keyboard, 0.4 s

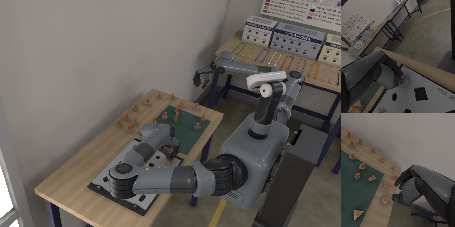R 257 852 1494, 1 100 0, -82 1 58, 22, tips 17 27 123, 25 65 124, 6 66 125, -14 66 121. L 101 990 1043, 2 100 5, -80 4 -59, 3, tips 17 -36 123, 24 -55 125, 6 -57 125, -13 -42 57. Base. Camera 1043, 6 58 81, 99 -10 0

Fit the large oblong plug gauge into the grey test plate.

L> f8 x3
